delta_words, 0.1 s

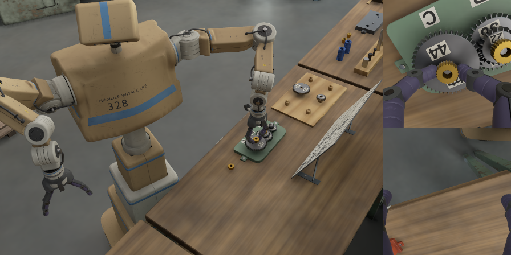R -471 1071 795, 0 100 0, 86 0 50, 126, tips 0 -74 146, 0 74 147. L 193 1242 1208, 0 100 0, 86 0 52, 19, tips 0 18 145, 0 -17 146. Base. Camera 1308, -4 69 72, 100 6 0

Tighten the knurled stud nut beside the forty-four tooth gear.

R right 0 L up 1 cw 28 close 15t500482492i500527487 B500500500
